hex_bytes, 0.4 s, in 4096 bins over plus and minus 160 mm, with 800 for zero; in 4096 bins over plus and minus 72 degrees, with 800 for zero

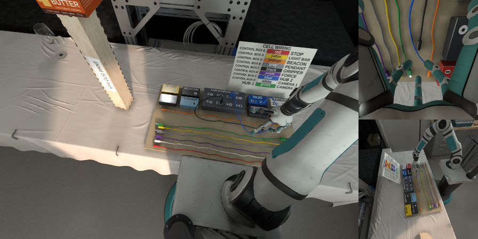R 477 776 379, -3 100 0, 89 3 45, 122, tips 0 -118 127, 110 -36 130, 13 18 147, -39 54 150, -21 -7 147. Base. Camera 870, 0 88 47, 100 0 0

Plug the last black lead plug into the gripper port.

8008008008008008002098008008008008008008008008007698CE7BA800800800800800800
